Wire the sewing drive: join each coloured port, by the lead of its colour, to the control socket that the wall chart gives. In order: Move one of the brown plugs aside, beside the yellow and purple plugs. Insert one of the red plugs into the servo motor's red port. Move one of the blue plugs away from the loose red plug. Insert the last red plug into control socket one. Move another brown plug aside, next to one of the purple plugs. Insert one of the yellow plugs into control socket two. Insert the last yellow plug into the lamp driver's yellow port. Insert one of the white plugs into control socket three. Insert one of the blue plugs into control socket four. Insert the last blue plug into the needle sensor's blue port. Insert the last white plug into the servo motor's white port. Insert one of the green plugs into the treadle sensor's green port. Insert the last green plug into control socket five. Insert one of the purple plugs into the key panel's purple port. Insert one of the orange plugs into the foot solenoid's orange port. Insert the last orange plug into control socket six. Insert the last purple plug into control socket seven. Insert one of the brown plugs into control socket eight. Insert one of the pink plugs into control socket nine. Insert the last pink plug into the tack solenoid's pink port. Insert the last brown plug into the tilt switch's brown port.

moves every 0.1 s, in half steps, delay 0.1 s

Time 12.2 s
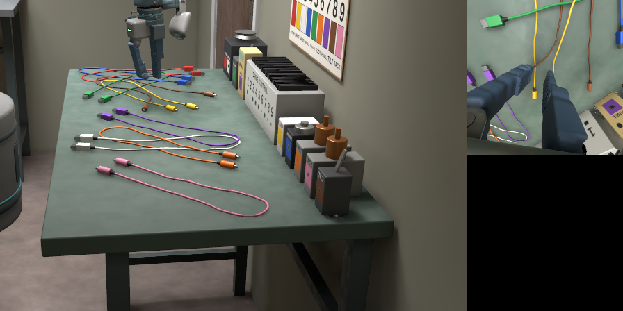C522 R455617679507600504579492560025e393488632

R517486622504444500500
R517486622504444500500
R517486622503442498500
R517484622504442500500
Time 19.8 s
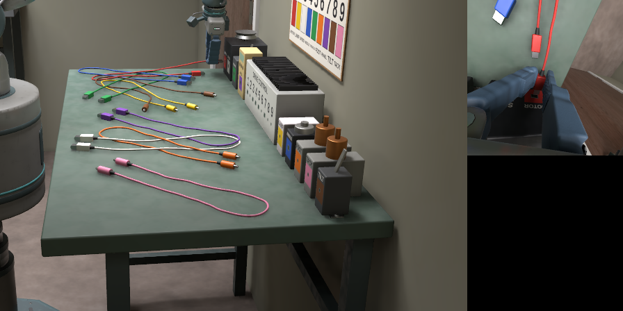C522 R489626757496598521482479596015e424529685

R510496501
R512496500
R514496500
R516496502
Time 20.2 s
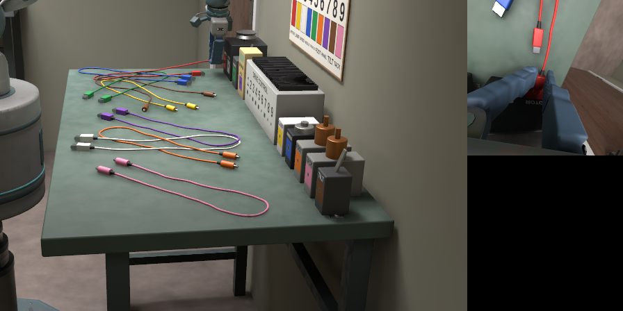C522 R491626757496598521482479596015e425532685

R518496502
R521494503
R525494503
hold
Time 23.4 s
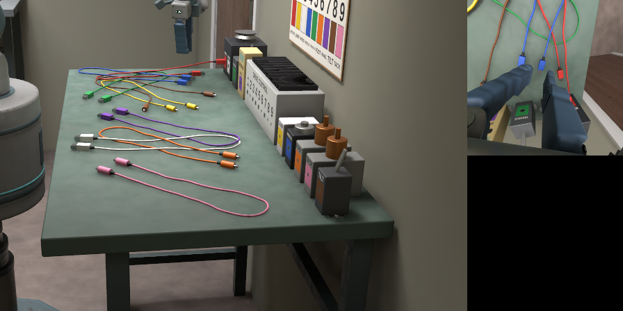C522 R471612734503599512521487597024e407499671

R497526502499500503500
R497550507500498504500
R497566509500498504500
R497568509502498503500
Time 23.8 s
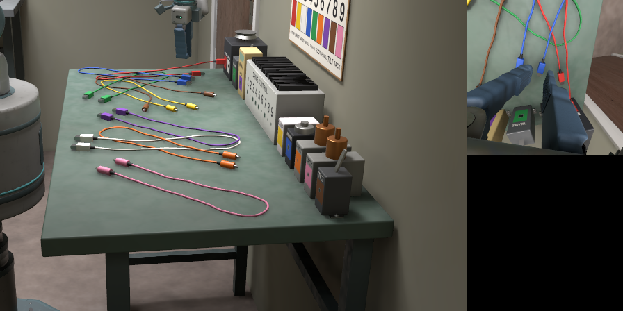C522 R470620735501599512521488597024e411504675

R495560508501498502500
R497546502
R497532499
R498516497
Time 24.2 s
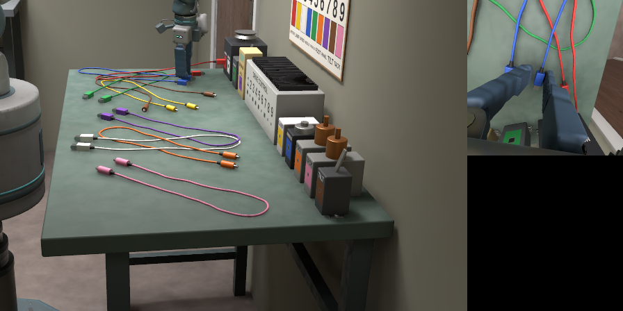C522 R470632737499599512520488597024e414510678

R500508496
hold
hold
R500502496501500502476
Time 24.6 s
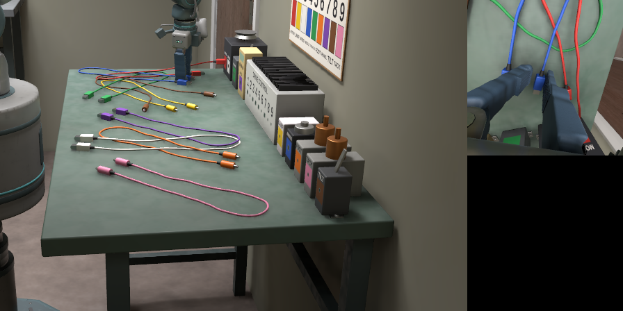C522 R469634736499599513520488597024e414510678

hold
hold
hold
hold
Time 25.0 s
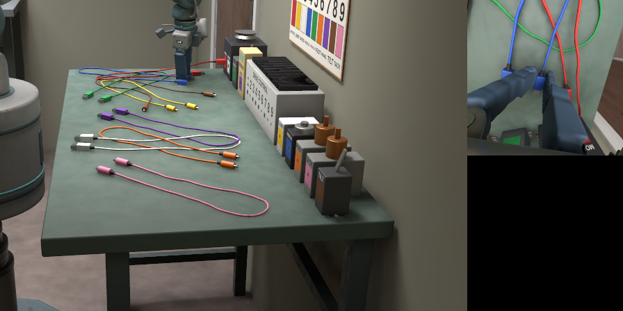C522 R469634736499599513520487597015e414510678

hold
R500490496
R500476496
R497450499
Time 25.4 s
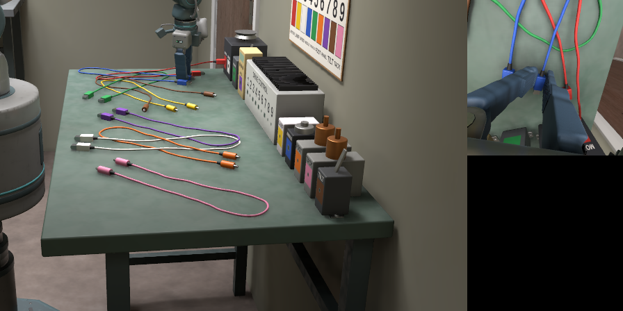C522 R470632736499599513520488597015e414509678

R494436506499496498500
R482436524499488498500
R469450544499480498500
R453470571500470496500
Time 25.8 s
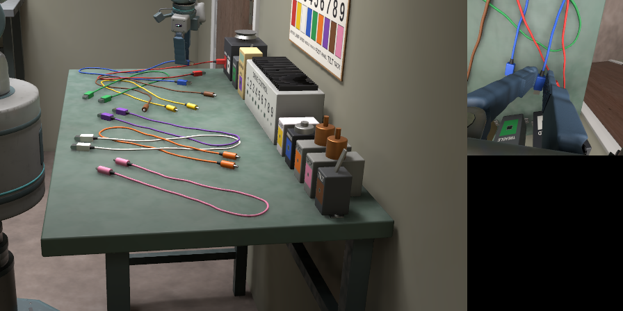C522 R466620741499599512512488599015e409505677

R442488587501462494500
R442506583502464496500
R455520567502470496500
R471540540503482498500
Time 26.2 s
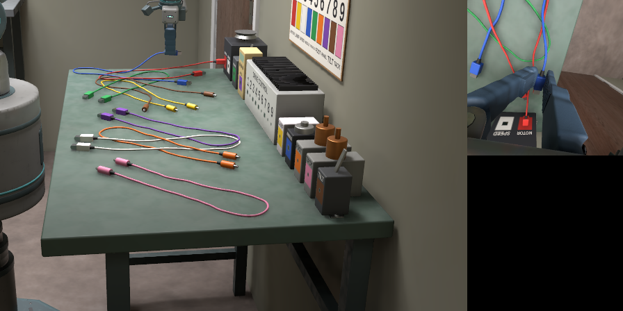C522 R455621758499599512487488598015e404508686

R486552519502490499500
R495552503
R499540498
R499524498
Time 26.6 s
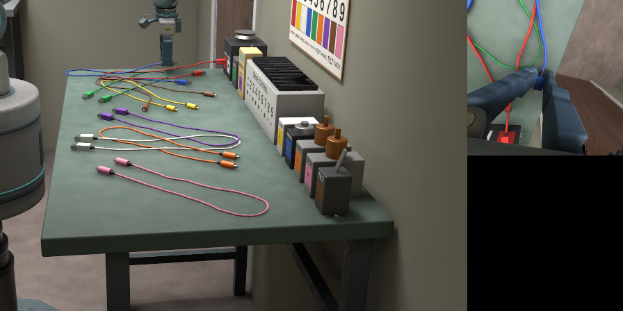C522 R454631761499599512482488598015e405513690

R499510498
hold
hold
hold
R498496497500500500510
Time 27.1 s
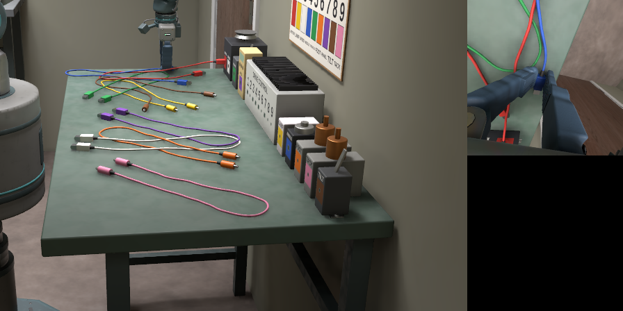C522 R453634761499599513483487598015e406515691

R498498497500500500509
hold
R500500496
R501492497
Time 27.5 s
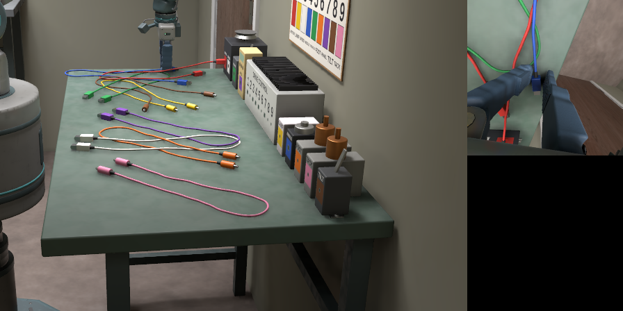C522 R453634761499599512483488598024e406515691

R499478498
R502458496
R506434491500496500500
R527426483500486500500
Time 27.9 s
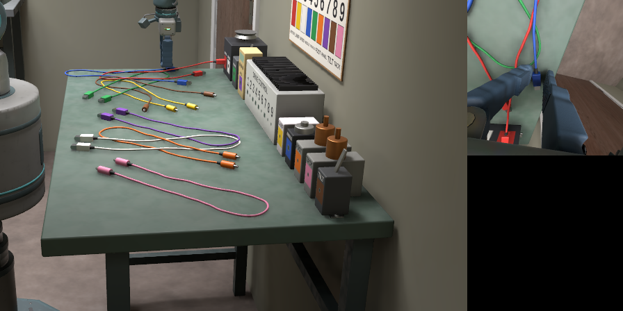C522 R454626761499599512482488598024e404511688

R553434471501472502500
R577450457499460503500
R593460449498452501500
R586470452498454501500
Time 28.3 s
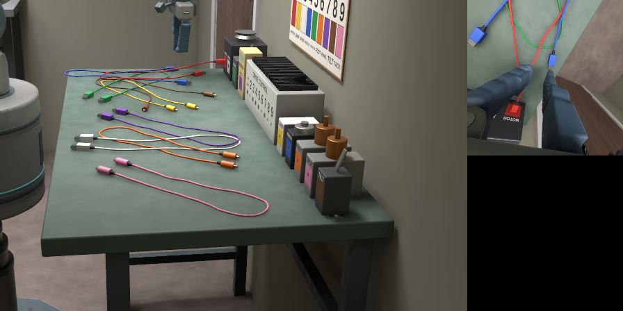C522 R469615753495599511457488589024e411512683

R563478461500466500500
R535488477500480500500
R512492490
hold
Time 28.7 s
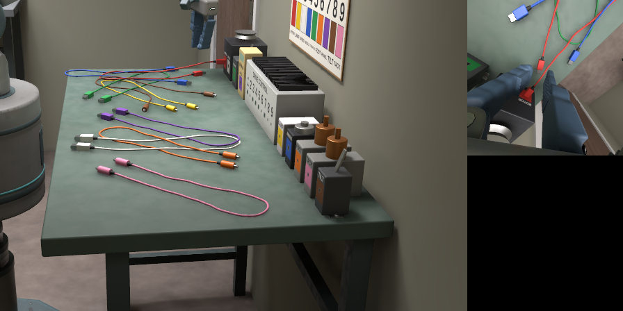C522 R478612748492599510442487581024e416515681

hold
hold
R497510499
R494526499500498500500
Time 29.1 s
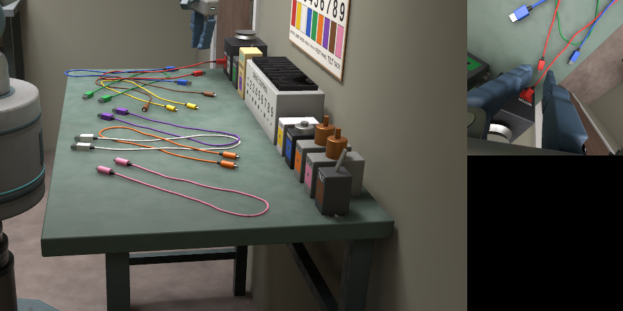C522 R478613748493599510442488581024e416515681

R491550501500496500500
R488564503500496500500
R488570503
R491562501502498499500
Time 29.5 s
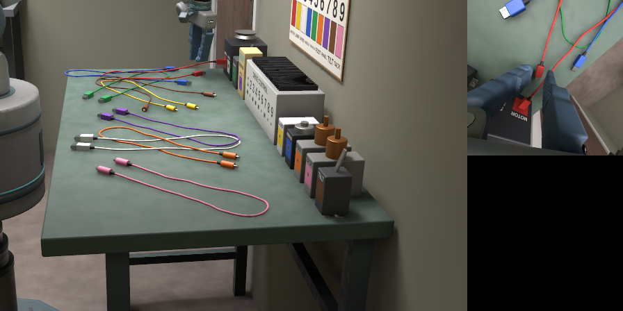C522 R476624749492599509441488580024e418518683

R494546499
R498530497
R500516496
R500510496
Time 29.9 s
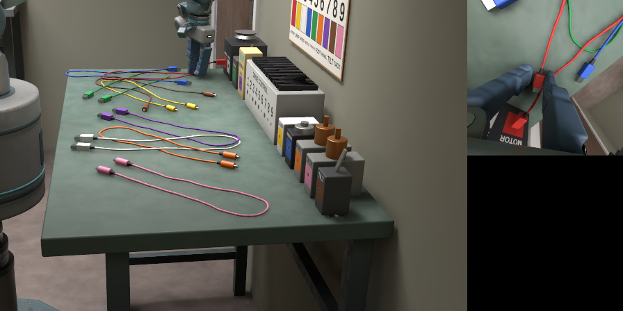C522 R476633749493599510440487579024e419523685

hold
hold
R498506497498500501476
hold
hold
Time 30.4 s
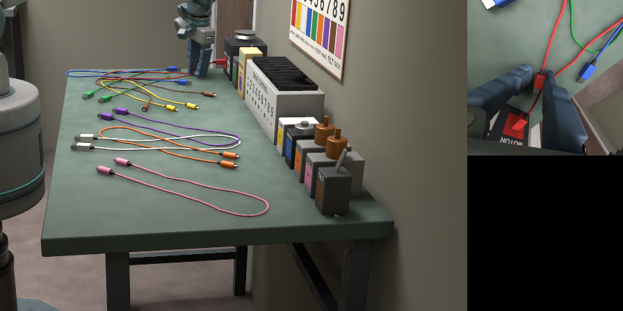C522 R476633749493599510440487579018e419523686

hold
hold
hold
R493502493497500502500
R487500487494500506500
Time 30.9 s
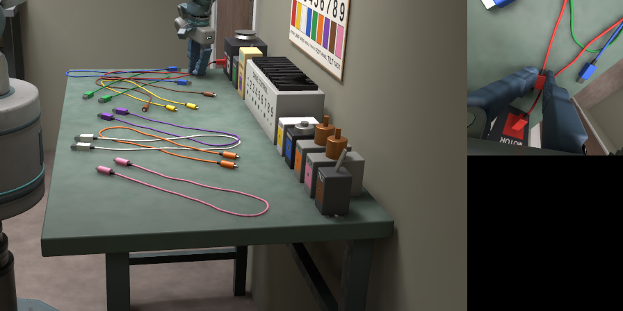C522 R476633749493599510440488579014e419523686

R474496479490500514500
R463488472488500518500
R462470470488500518500
R468450473490500514500
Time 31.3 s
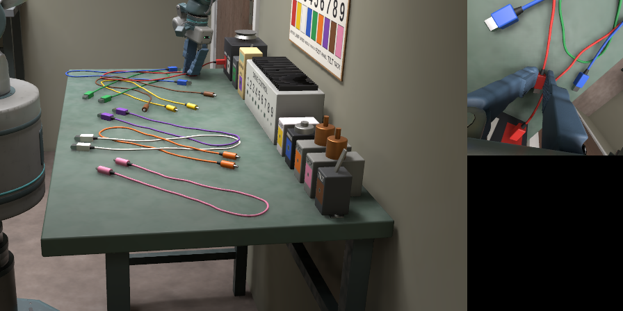C522 R470631745483598502441488580014e419522685

R482434471
R497430462498504504500
R515444435502510499500
R531466411502516496500
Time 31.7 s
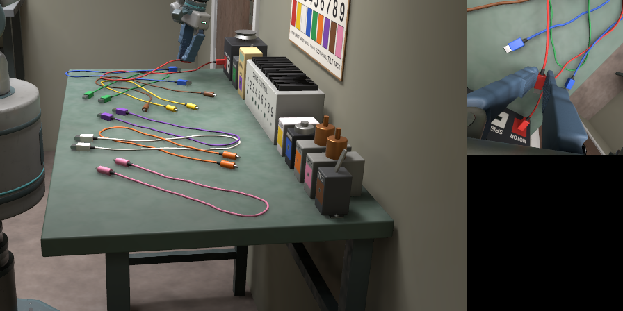C522 R468620738480598501443488581014e417516682

R542482392503520493500
R548490383505522492500
R549492378505524492500
R550492375503524491500
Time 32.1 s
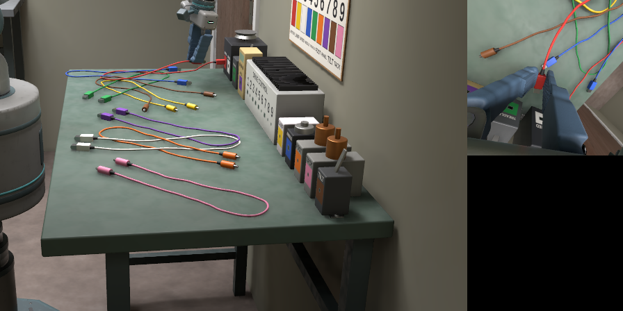C522 R478617716484599507455487589014e418506668

R548492376501524490500
R549492378501522490500
R550492379502522492500
R549496385502522492500
